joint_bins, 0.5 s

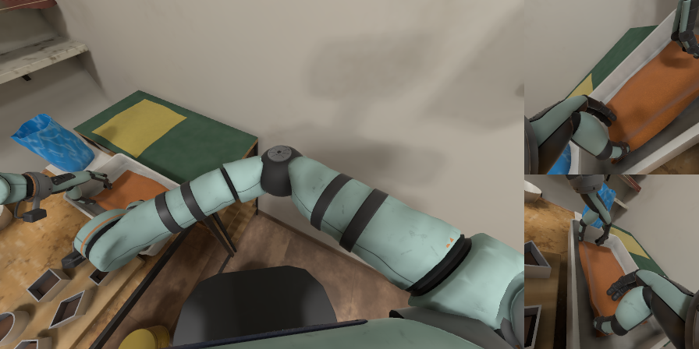R joints 92 -12 -81 82 68 -100 140, 323 277 39, -4 20 -98, 98 20 0, 39, tips 13 13 104, 18 65 105, 4 65 105. L joints 35 106 -55 111 115 -24 -13, 428 428 38, 0 0 -100, -89 45 0, 39, tips 13 -14 104, 18 -66 106, 3 -65 105. Torso joints 225. Base. Camera 145 -5 497, 55 -8 -83, -11 -99 2

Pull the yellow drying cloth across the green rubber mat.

137 131 142 134 142 114 129 126 128 128 128 128 128 128 128 128 128 133 141 135 133 148 117 125 128 128 128 128 128 128 128 128 128 128 128 128 128 128
